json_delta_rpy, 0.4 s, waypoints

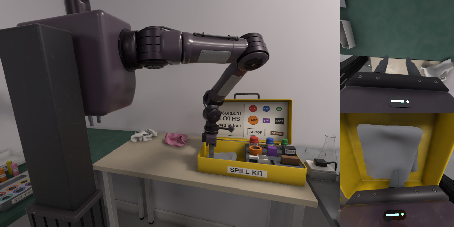R 373 -376 43, 0 0 -100, -100 -2 0, 0. L 430 308 182, 0 0 -100, 100 -10 0, 50. Base. Camera -461 -422 450, 94 27 -22, 27 -96 -5

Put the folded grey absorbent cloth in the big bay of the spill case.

{"right": {"position": {"x": -6.3, "y": 8.3, "z": 14.0}, "rotation": {"roll": 0.0, "pitch": -0.4, "yaw": -2.6}, "grip": 0.41}, "left": {"rotation": {"roll": -0.1, "pitch": 0.0, "yaw": 0.0}}, "base": {"forward": 0.0, "left": -0.1, "turn_left": 0.0}}
